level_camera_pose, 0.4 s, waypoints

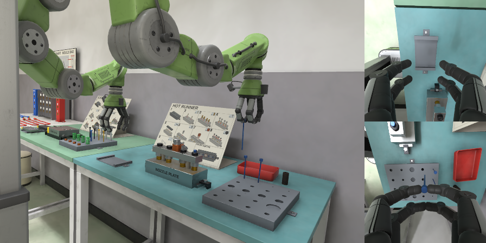R 234 90 805, 1 100 1, 62 -1 78, 6, tips 18 -12 131, 18 10 130, -18 6 129, -18 -5 130. L -291 171 1043, 0 100 0, 63 0 78, 54, tips 18 35 147, 18 -35 147, -18 -35 147, -18 35 146. Base. Camera 299, 1 12 99, 100 -6 0
R558523451501600501562499578006t500500500i500500500m500500500r500500500 L427543511500600500563500578054t500500500i500500500m500500500r500500500 B500500500

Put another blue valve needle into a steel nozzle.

R521523462500600500562500578000t500507496i500489493m500491494r500509494 L427543511500600500563500578055
